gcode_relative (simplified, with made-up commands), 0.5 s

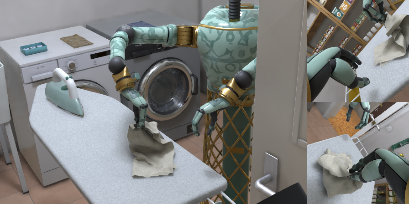R 478 -233 995, 14 1 -99, 54 84 8, 0, tips 11 32 105, 21 39 104, 2 43 106. L 483 -28 993, 27 -18 -95, -70 64 -32, 36, tips 12 -15 104, 18 -64 105, 3 -64 105. Camera 1613 223 1642, -85 -30 -42, -31 95 -6

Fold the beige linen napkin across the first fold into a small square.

T2 G91 G1 X-21.5 Y-95.7 Z-0.9 A-4.8 B-6.9 C-2.4 S36.9
